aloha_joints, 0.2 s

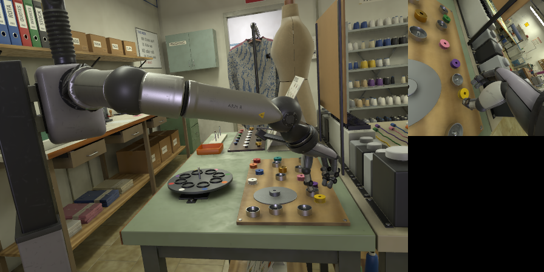R joints 142 92 22 71 -74 -38 -19, 444 -566 39, 0 0 -100, 99 -14 0, 34, tips 13 16 105, 20 62 105, 5 63 105, -9 34 56. Torso joints 805. Base. Camera -76 -975 304, 49 85 -20, 85 -52 -11
[2.480, 1.602, 0.377, 1.244, -1.296, -0.668, -0.332, 0.42, 0.013, 0.016, 0.105, 0.020, 0.062, 0.105, 0.005, 0.063, 0.105, -0.009, 0.034, 0.056, 0.805, 0.000, 0.000, 0.000]

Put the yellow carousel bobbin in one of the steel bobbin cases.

[2.421, 1.540, 0.311, 1.221, -1.151, -0.576, -0.392, 0.41, 0.013, 0.016, 0.105, 0.020, 0.061, 0.105, 0.005, 0.063, 0.105, -0.009, 0.034, 0.056, 0.805, 0.000, 0.000, 0.000]
